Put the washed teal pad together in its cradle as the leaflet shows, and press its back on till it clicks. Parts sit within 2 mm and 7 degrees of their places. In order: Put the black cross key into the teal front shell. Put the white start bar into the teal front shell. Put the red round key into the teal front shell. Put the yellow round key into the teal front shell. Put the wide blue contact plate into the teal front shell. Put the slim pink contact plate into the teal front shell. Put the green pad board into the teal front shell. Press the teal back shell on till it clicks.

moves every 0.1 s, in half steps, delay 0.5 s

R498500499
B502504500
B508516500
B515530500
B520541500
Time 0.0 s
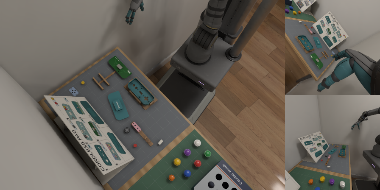C567 R496744456500600500440500420080t513490603i518589604m503590605e585699459

B522546500
B522546500
B519539501
B513526500
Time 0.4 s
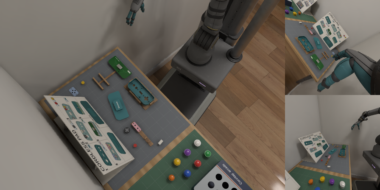C567 R498745450500600499440500420080t513490603i518589604m503590605e588699453

B505511500
hold
hold
hold
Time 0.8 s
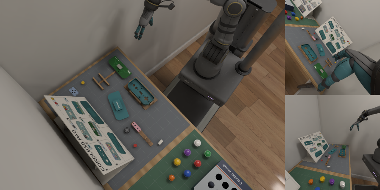C567 R509744430500600500440500420080t513490603i518589604m503590605e597699434

hold
Rm500499500
Ri498500500m500487500
Ri497500500m500460488
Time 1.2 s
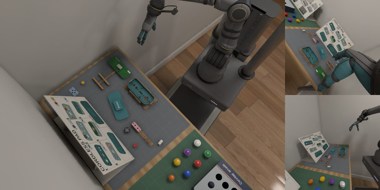C567 R510745428500600500440500420080t513490603i518589604m503590605e599699431

Ri496500500m501453471
Ri497500500m502463460
Ri498500500m502484468
hold
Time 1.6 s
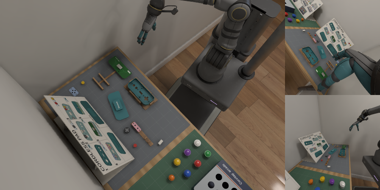C567 R510745428500600500440500420080t513490603i517589604m503587605e599699431

hold
hold
R497500493t500505501i500495501
R496502485t500511501i500489501
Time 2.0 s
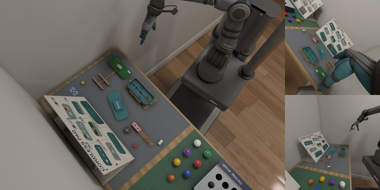C567 R510745428500600500440500420061t513490603i513589604m505538568e599699431

R491508463500496500500t500512501i500489501
R483516438500494500500t500513500i500488500
R476526410500492500500t500512500i500488500
R472536387500490500500t500504500i500495500
R469548374500488500500t501517499i501482499m500500498
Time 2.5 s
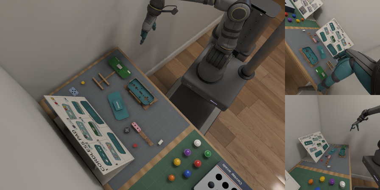C567 R510745427500600500440500420056t513492604i513586605m505537563e599699431

R468558368500488500500t500504500i500497500m500499500
R469570366500488500500t500513498i500487498m500500499
R469580366500488500500t499497500i499505500m500500501
R468588368499488502500
